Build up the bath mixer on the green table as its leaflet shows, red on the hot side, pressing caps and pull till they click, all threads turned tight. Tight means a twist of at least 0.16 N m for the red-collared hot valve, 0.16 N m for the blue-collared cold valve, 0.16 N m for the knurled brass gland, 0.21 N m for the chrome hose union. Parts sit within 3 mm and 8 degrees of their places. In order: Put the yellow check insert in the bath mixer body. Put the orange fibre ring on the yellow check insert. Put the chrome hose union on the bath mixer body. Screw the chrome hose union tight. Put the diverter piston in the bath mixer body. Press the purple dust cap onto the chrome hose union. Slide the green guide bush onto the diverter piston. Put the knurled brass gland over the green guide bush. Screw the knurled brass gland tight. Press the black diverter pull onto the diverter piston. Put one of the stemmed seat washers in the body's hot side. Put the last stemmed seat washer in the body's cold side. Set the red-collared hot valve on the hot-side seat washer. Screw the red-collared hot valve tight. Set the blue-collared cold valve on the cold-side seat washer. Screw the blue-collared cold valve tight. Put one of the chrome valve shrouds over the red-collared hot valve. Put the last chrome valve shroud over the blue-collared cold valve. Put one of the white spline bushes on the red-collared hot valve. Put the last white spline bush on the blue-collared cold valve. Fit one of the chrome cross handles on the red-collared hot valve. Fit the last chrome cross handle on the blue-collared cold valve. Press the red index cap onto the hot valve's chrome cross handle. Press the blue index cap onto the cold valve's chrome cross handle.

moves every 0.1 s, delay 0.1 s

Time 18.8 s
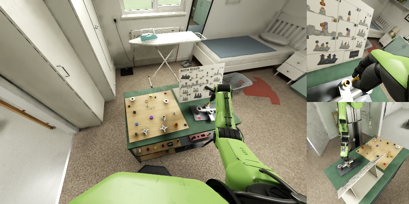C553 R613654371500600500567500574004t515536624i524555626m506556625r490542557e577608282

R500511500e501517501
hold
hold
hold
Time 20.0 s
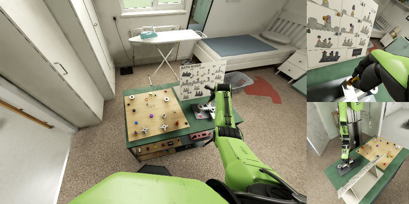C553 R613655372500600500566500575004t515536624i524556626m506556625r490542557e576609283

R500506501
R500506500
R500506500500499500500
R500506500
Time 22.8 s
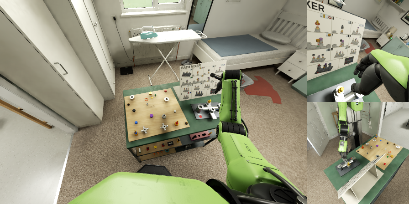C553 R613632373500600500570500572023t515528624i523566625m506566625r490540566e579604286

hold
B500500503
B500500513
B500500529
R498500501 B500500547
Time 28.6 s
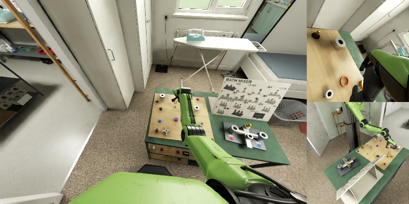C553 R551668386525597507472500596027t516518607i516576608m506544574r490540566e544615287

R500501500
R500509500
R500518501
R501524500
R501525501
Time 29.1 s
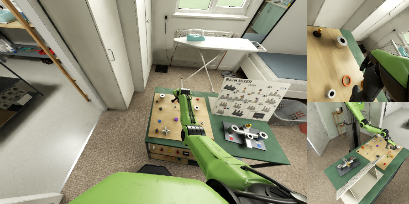C553 R551672386525597507472500596027t516518607i516576608m506544574r490540566e544614288

R500523500
R499519500
R500511500
hold
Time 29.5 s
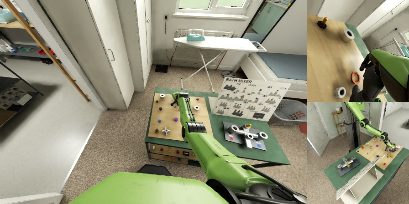C553 R551681386525597507472500596027t516518607i516576608m506544574r490540566e544612290

hold
Rt501504500i500496501
Rt501505500
Ri500495501
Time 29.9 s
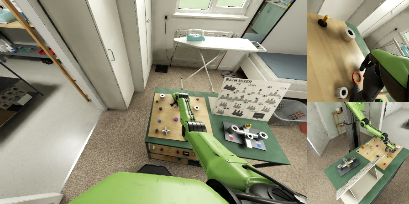C553 R551682386525597508472500596022t516521607i516573608m506544574r490540566e545611291

Ri501495500
R500502499i500495500
Rt500501500i500495500
Rt501503500i501495500
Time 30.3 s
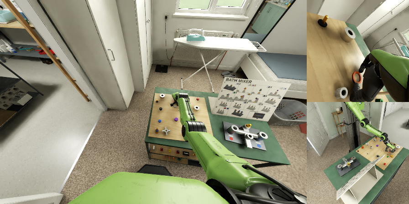C553 R551682386525597508472500596018t517523607i517568607m506544574r490540566e545611291

Rt501504500i501495501
Rt500501500i500500501
Rt500500499i500499499m500500499r500500499
Rm500500498r500501498
Rt500502499i500498499m500500497r500500497
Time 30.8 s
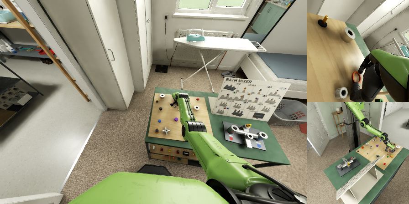C553 R551682386525597508472500596015t517524607i517566608m506544574r490540566e545611291

Ri500498500r500500498
Rm500500498r500500498
hold
R500501500
R500499500
R500497500
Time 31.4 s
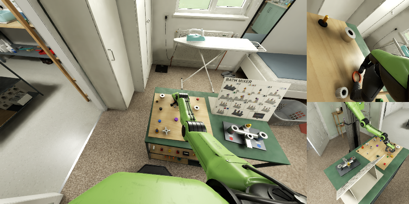C553 R551682386525597507472500596014t517525606i517566607m506544570r490541562e544612291

R500493500
R500487500
R501476500
R503466499500501500500
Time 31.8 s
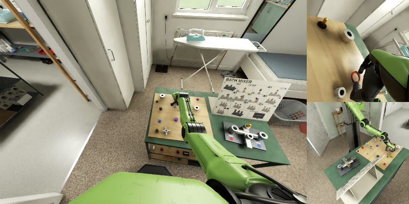C553 R551679386525597507472500596014t517526606i517566608m506544570r490541562e544613289

R514463492500504500500
R528466484500508500500
R540478477500511500500
R546490474500513500500
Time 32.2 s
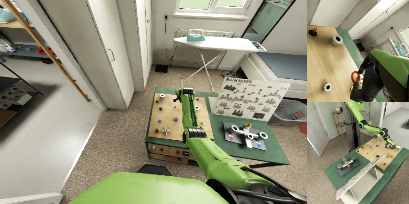C553 R558664381525597506479499598014t517526606i517566608m506544570r490541562e549619282

R549497472499515500500
R549498473499516500500
R549497473500516500500
R549498472500516500500
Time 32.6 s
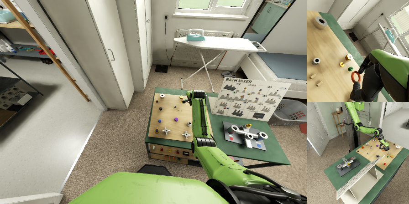C553 R575662371525597501498500600014t517526606i517566608m506544570r490541562e556623275

R550498472499517500500
R550497473499517500500
R549497473500518500500
R548497472500518500500
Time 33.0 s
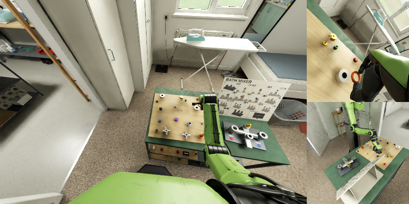C553 R595661360525597494521500598014t517526606i517566608m506544570r490541562e568624267

R548497472500519500500
R547497473500519500500
R546498474499519500500
R544497476499519500500
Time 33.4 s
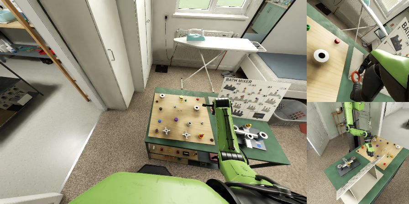C553 R614660348522597489547500588014t517526606i517566608m506544570r490541562e580621260

R542497476500519500500
R541497476500519499500
R540497477500519499500
R539497478500519500500
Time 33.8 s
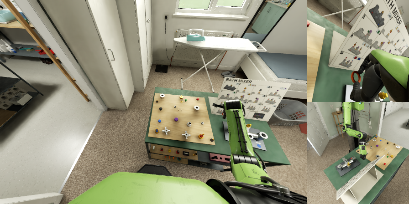C553 R631660338518597483569500572014t517526606i517566608m506544570r490541562e589617256

R538498478499519500500
R538497478499519500500
R538497478500519499500
R539497477500518499500
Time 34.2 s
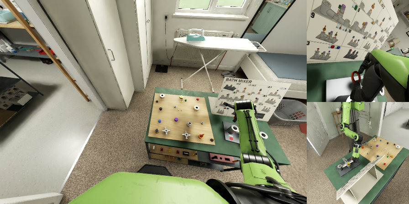C553 R648659328512597477588501548014t517526606i517566608m506544570r490541562e597610256

R536497479500516499500
R531497482500514500500
R518498488500509500500
hold
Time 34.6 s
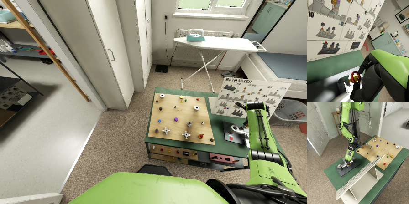C553 R661658320507597476596500529014t517526606i517566608m506544570r490541562e600606258

hold
hold
R500500500
hold
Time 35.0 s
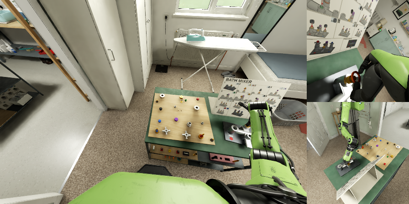C553 R662658319507597475597500526014t517526606i517566608m506544570r490541562e601606258

hold
hold
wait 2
R501506499500499500500
R502512498500498500500
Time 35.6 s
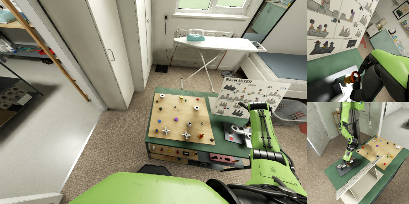C553 R662658319507597475596500526014t517526606i517566608m506544570r490541562e601606258

R501513498500497500500
R500510499500497500500
R500508500500497500500
R500507500
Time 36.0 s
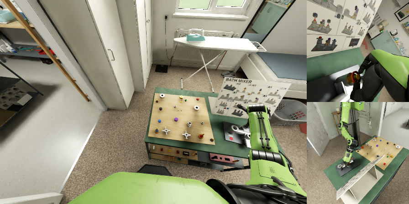C553 R663662318508597475595500530014t517526606i517566608m506544570r490541562e600607258

R500507500500498500500
R500507500500498500500
hold
R500501500
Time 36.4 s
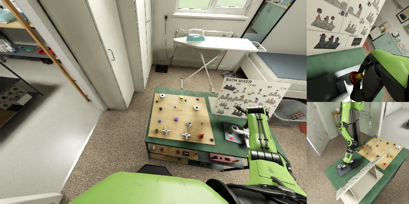C553 R663665318508597475595500533014t517526606i517566608m506544570r490541562e599607258

hold
hold
hold
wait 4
Ri500499500
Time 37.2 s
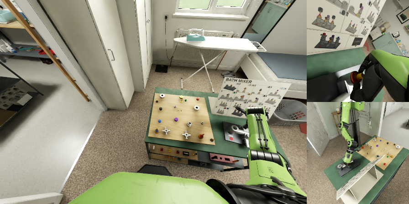C553 R663666318508597476594500533014t517526606i517565608m506544570r490541562e599607258

Rt500498500i500502500
Rt500497501i500503500
Rt499495500i499506500
Rt499494500i499508500m500500502r500500502
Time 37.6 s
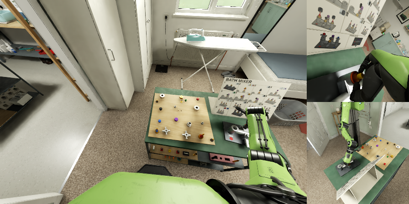C553 R663666318508597476594500533017t517524607i517568608m506544570r490541562e599607258

Ri499507500m500500503r500500503
hold
R500500500m500500502
Rm500500502r500500501
R500493500500502500500
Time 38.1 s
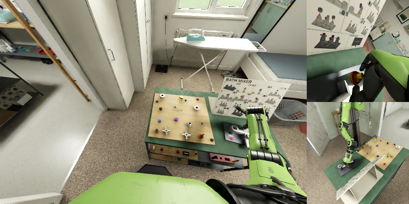C553 R663666318508597476594500533026t516518606i516575608m506543573r490541565e599607258

R500479500500506500500m500500502
R501468501500509500500m500500501
R500465500500509500500m499500500
R500473500500507500500m500500499
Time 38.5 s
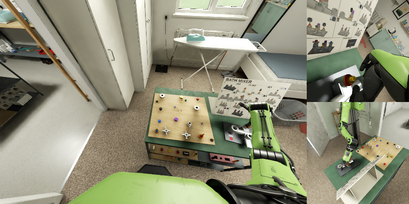C553 R663657319506597475597500524026t516518606i516576608m506543575r490541566e601605258

R500486499
hold
R500500500
hold
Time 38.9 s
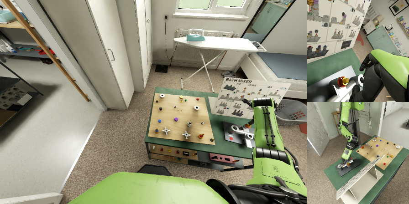C553 R663651318505597475598500520026t516518606i516576608m506543574r490541566e602604259

Rt501500501i500501502
Rt502496508i499507510
Rt501486516i498518516
Rt498476515i499524513
Rt499475508
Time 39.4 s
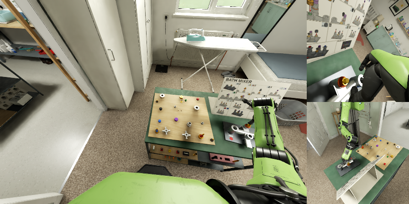C553 R663652318505597475598500520042t518510619i514590622m506543574r490541566e602603259

Rt501483502i501508501
Rt500492499i501505499
Rt499497499
Rt498500500
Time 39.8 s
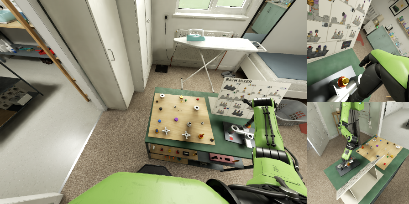C553 R663652318505597475598500520070t517488623i515603624m506543574r490541566e602603259

Ri500501500
R498500500t499506502i499494502
R486502501501501500500t500513501i500482502
R470504503502500501500i500484502
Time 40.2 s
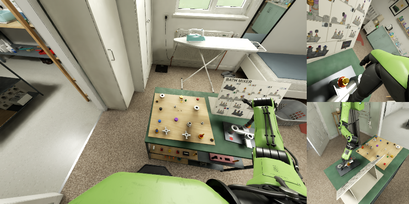C553 R663652318505597475598500520070t515489623i515605624m506543574r490541566e602604259

R456506504503498501500t500511500i500489500
R450507505504495501500t500510500i500491500
R446508505504490501500t500512500i500490500
R447508505504486502500t500512500i500490500
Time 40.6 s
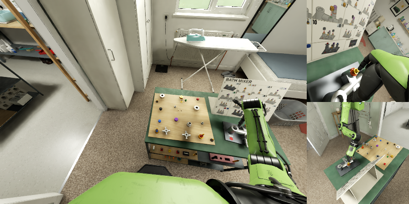C553 R647654320505598479597500523046t515504625i515587626m506543574r490541566e598610253

R448508505503484502500t500510500i500496500
R451508506503482502500t500502500i500496500
R453508506503482502500t500502500
R454508506503482502500t500500499i500496499
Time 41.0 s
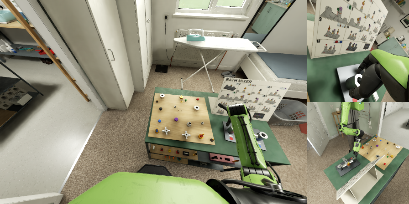C553 R627657323508599486590499544029t515516625i515578626m506543574r490541566e592618245

R455507506503482502500t500506499i500492499m500500499r500500499
R454508505502482503500t500501500i500501500m499500500r500499500
R453508505502482503500i500502500
R452508506503482503500i500504500m500500501r500500501
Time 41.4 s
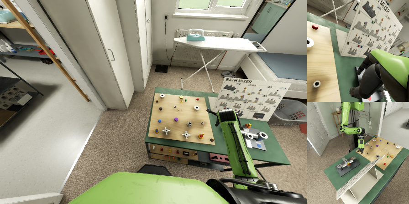C553 R606660325507599492574500568024t515519624i515573625m506543574r490540566e583625238

R451508505503482503500
R449508505502482503500
R447508506502482504500
R446508506502483504500
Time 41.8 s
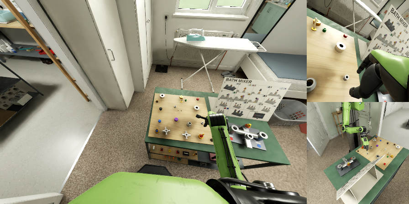C553 R589663327505600497556500583027t515518624i515576625m506543574r490540566e574630236

R452508505502485504500
R460506505502488503500
R475504503501493502500
R489502501
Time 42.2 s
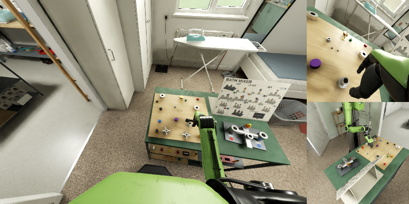C553 R568666330501600500536499593027t515518624i515576625m506543574r490540566e559634235

hold
R499500500
hold
hold
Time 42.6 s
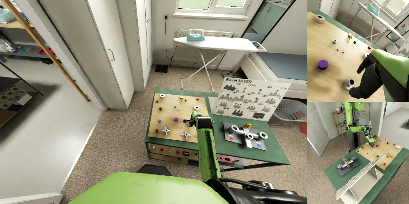C553 R567666330500600500535500594027t515518624i515576625m506543574r490540566e558635235

R499500500500500500500
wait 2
R499511500500499500500
R498522500500498500500
R498527499500498500500
